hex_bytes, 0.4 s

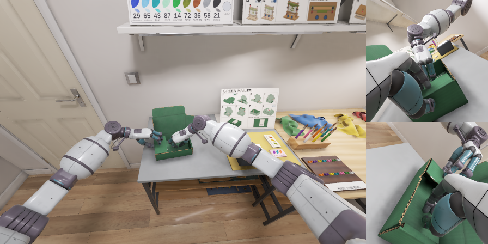R -29 703 546, -11 97 23, -98 -7 -18, 9, tips 21 47 150, 29 71 152, 6 80 154. L -168 652 517, 47 87 10, -86 48 -17, 28, tips 22 -34 152, 29 -78 152, 6 -87 153. Base. Camera 1525, 0 67 74, 100 0 0

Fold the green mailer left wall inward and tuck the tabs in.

800800800800800800CEE800800800800800800800800800800800800800800800B147EF86B8138007DE8068007ED8088017FD7FD
